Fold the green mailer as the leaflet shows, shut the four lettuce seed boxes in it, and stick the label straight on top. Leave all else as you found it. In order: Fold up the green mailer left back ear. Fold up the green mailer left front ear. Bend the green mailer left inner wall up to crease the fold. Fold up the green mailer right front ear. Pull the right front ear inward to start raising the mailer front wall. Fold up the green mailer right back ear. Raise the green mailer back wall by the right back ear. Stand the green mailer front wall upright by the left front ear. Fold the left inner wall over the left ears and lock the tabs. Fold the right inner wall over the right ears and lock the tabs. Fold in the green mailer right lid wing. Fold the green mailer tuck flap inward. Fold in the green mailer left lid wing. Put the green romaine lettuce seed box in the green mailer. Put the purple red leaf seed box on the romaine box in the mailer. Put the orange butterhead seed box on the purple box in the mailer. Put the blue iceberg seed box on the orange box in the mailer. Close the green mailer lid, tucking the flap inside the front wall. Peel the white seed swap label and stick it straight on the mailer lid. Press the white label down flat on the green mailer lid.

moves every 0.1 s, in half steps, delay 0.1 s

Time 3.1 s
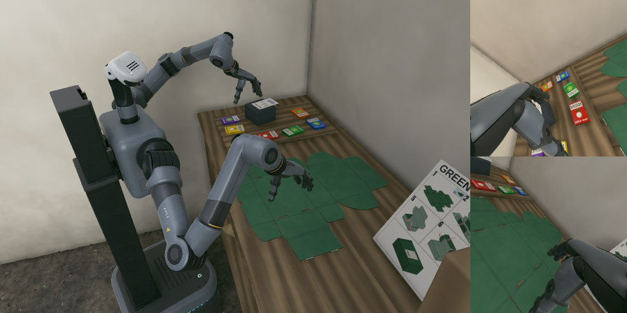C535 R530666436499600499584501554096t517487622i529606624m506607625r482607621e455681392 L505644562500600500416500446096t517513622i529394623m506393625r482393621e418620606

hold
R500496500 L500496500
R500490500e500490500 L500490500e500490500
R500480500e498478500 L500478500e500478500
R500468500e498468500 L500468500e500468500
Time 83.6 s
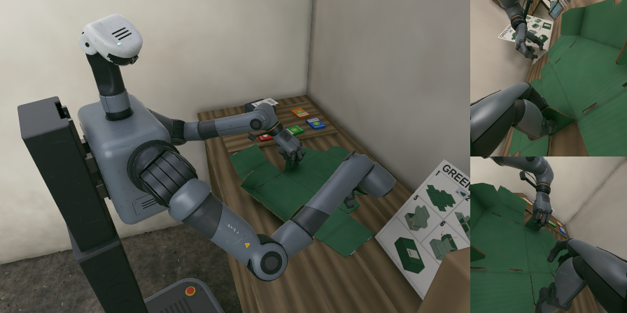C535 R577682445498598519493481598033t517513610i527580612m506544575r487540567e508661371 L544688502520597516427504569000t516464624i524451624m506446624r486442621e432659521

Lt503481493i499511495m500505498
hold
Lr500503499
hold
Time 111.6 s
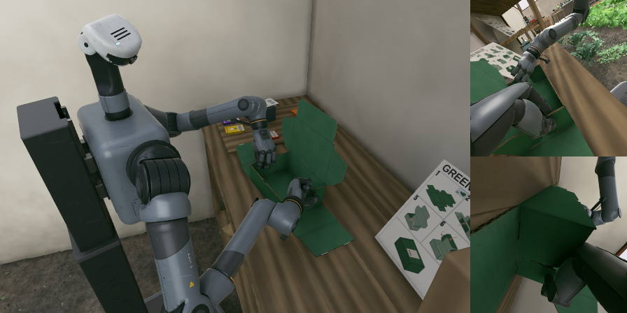C535 R554683451586530541462484591000t518537608i524550609m506545563r486543557e464670344 L512682492489599494458500591000t517462623i524448625m506445624r487444621e425655530

Lt500501500i500499500r500498500
Lt500501500i500498500m500497500r500497500
Lt500502500i500498500m500497500r500497500
Lt500506500i501491501m500494500r499494500
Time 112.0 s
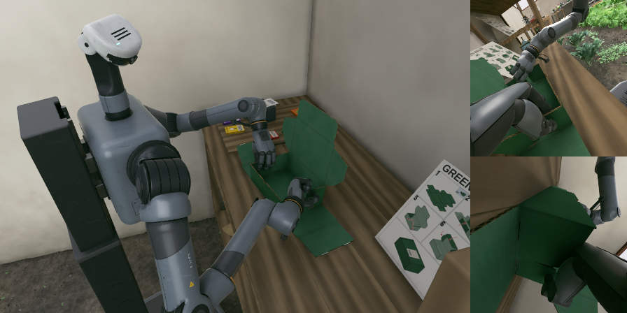C535 R554683451586530541462484591000t518537608i524550609m506545563r486543557e464670344 L512684492488599495458500591004t517465624i524446625m506443624r486442621e425655530

Lt500511500i501487500m500489501r499491500
Lt500515500i501487499m500486500r499490500
Lt500517500i502484499m500483500r499488501
R504514498500500496500 Lt500514500i501485500m500486500r499485500
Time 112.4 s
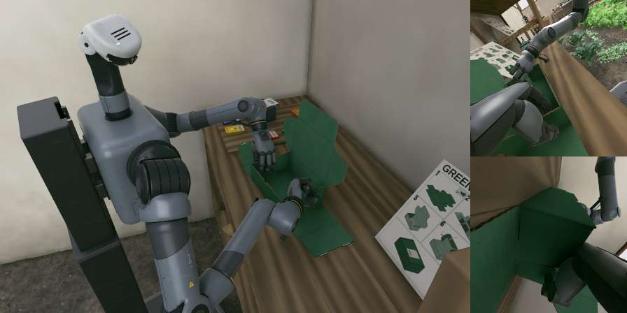C535 R554683451586530541462484591000t518537608i524550609m506545563r486543557e464670344 L512684492489599495458500591035t517480624i526430625m506427624r485430621e425655530

Lt500508500i501489500r499489500
hold
hold
hold
hold
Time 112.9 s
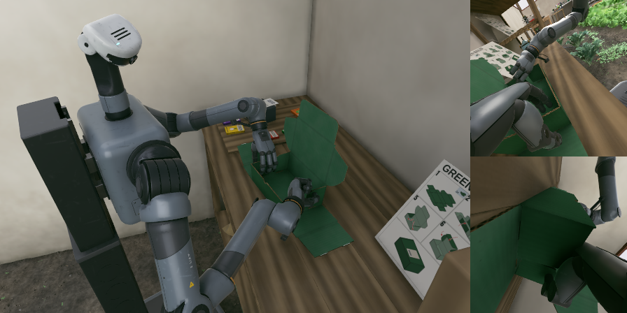C535 R554683451586530541462484591000t518537608i524550609m506545563r486543557e464670344 L512684492489599495458500591053t516488624i527419625m506419625r484419621e425655530

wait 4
L502492502
L499450510500500496500
L494412527497500492500
L480424566494500480500
Rt506518490i499480482 L468460605491500471500
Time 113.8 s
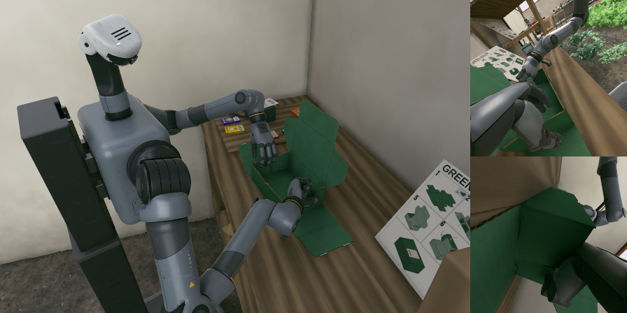C535 R554683451586530541462484591000t518537608i524550609m506545563r486543557e464670344 L512674495492599494458502591053t516488624i527419625m506419625r484419621e424653532

L459486624491500467500
L459496626493500469500
L461516620496500480500
L463534616497500490500
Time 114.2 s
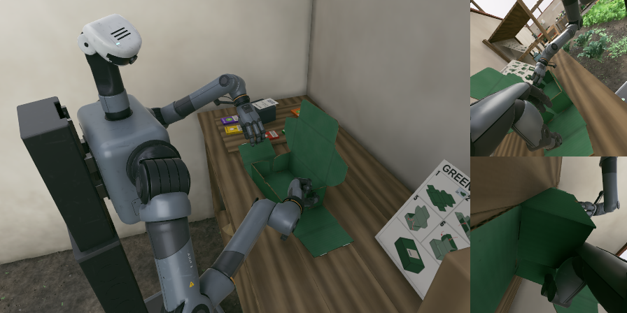C535 R554683451586530541462484591000t518537608i524550609m506545563r486543557e464670344 L503668522518598488460518590053t516488624i527419625m506419625r484419621e405653537

L464550608500500500500
L469560595504500504500
L483570556509500505500
L496568518511498505500
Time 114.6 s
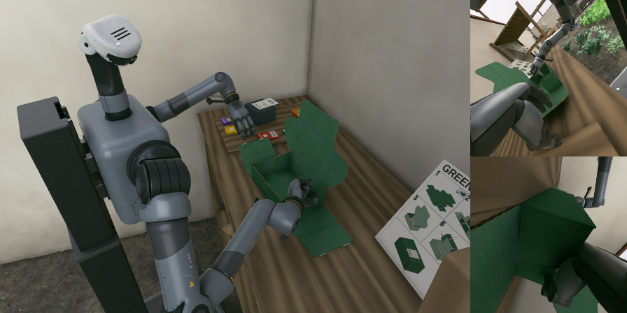C535 R554683451586530541462484591000t518537608i524550609m506545563r486543557e464670344 L496679544519598488461518590053t516488624i527419625m506419625r484419621e401652538

L502544500
L504516498502500502500
hold
L502500498
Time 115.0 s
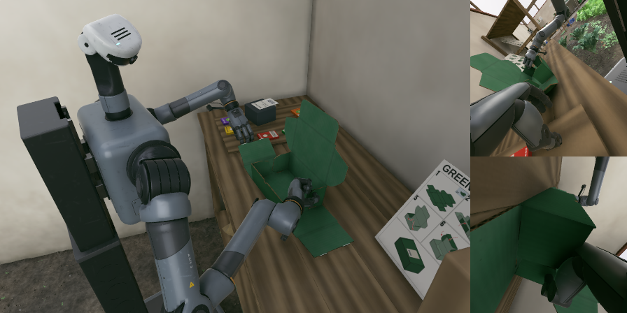C535 R554683451586530541462484591000t518537608i524550609m506545563r486543557e464670344 L495687545517598492460514591053t516488624i527419625m506419625r484419621e401653537

L506500495
R502514500 L524502480498502500500
R500516500 L543500462494506497500
L539490462485506491500
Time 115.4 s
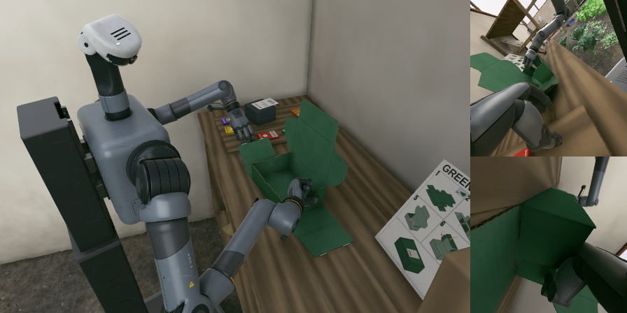C535 R554683451586530541462484591000t518537608i524550609m506545563r486543557e464670344 L498687542517598490461516591053t516488624i527419625m506419625r484419621e405654536

R500518498 L523480470475504490500
L517468470463504489500
L521458464457504492500
L525450447464502501500
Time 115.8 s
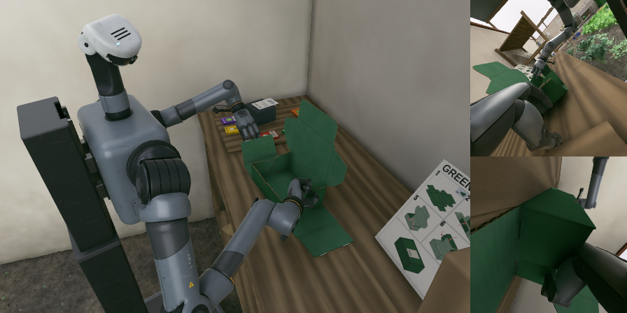C535 R554683451586530541462484591000t518537608i524550609m506545563r486543557e464670344 L504681534524592469466538586053t516488624i527419625m506419625r484419621e410656534

L532446435474500506500
L535454422478500504500
L536470416478500498500
L538488414475500490500
